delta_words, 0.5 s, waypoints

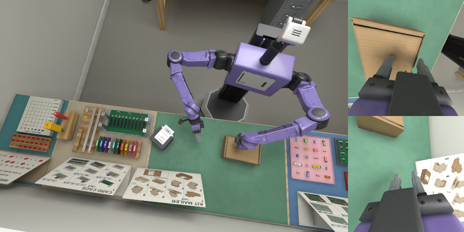R 139 1092 188, 27 69 -67, -7 -68 -73, 32. L 394 1152 173, 3 99 12, 20 -12 97, 65. Base. Camera 1243, -2 96 29, 100 2 0

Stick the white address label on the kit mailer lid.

R left 126 down 6 away 79 tipaway 7 cw 39 tipleft 11 L right 6 up 55 near 22 tipnear 6 tipleft 1 close 41 B500500500
